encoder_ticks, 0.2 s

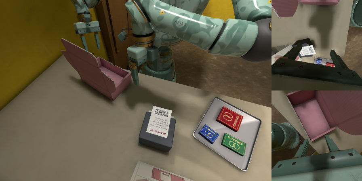R joints 24 43 -34 126 80 -99 -2, 401 -169 141, 27 35 -90, 96 -15 23, 56. L joints 69 42 -75 121 115 -136 31, 401 198 192, 8 19 -98, -100 7 -7, 96. Torso joints 371. Base. Camera 664 402 546, -42 -42 -81, -68 73 -3
2316,2541,1662,3484,2961,918,2023,56,2836,2524,1200,3422,3362,501,2399,96,371,0,0,2048

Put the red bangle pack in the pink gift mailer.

2328,2545,1658,3477,2989,914,1980,56,2876,2584,1196,3360,3514,416,2159,96,371,0,0,2048
